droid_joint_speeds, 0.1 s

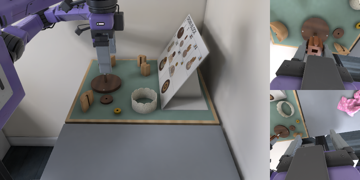R joints 140 1 62 61 104 120 -170, 489 16 343, 0 0 -100, 0 -100 0, 94. L joints 154 88 40 120 -37 -126 75, 397 388 147, 0 0 -100, -2 -100 0, 53. Torso joints 658. Base. Camera 582 -494 614, -4 80 -59, 100 3 -3

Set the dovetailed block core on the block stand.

[0.00, 0.00, 0.00, 0.00, 0.00, 0.00, 0.00, 0.00, -0.15, 0.06, -0.13, 0.06, -0.38, 0.33, -0.20, 0.55, 0.000, 0.000, 0.000, 0.00]
